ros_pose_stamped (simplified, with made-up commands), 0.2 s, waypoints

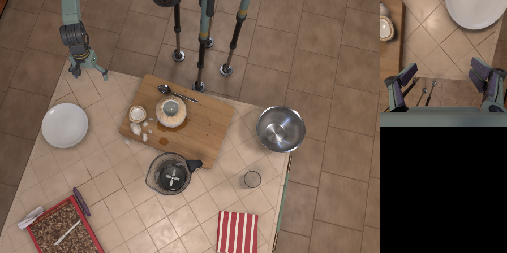R 686 190 129, 12 17 -98, 75 -66 -2, 111. Camera 601 824 1335, -12 -20 -97, -86 51 0
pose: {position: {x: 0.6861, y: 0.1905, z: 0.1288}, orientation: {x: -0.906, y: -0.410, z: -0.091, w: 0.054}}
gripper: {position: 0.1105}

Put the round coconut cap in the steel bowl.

pose: {position: {x: 0.6565, y: 0.2325, z: 0.1348}, orientation: {x: -0.881, y: -0.446, z: -0.134, w: 0.084}}
gripper: {position: 0.1046}
